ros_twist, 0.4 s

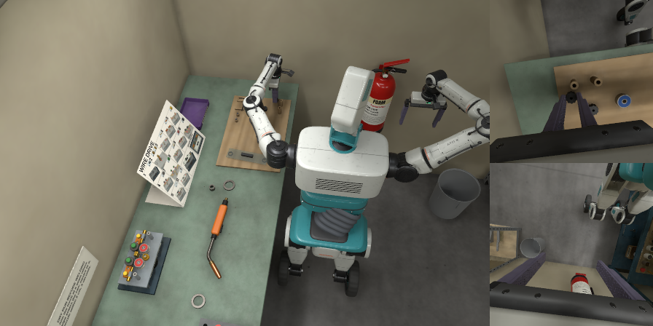R 382 -336 219, 0 0 -100, 0 100 0, 128. L 618 333 55, 0 0 -100, -100 -1 0, 26. Base. Camera -872 111 1600, 55 16 -82, 18 -98 -7

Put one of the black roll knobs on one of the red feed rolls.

right_twist: {linear: {x: 0.000, y: 0.000, z: 0.000}, angular: {x: 0.00, y: 0.00, z: 0.00}}
right_gripper: {position: 0.128}
left_twist: {linear: {x: 0.000, y: 0.001, z: 0.092}, angular: {x: 0.00, y: 0.00, z: 0.00}}
left_gripper: {position: 0.017}
cmd_vel: {linear: {x: 0.000, y: 0.000}, angular: {z: 0.000}}
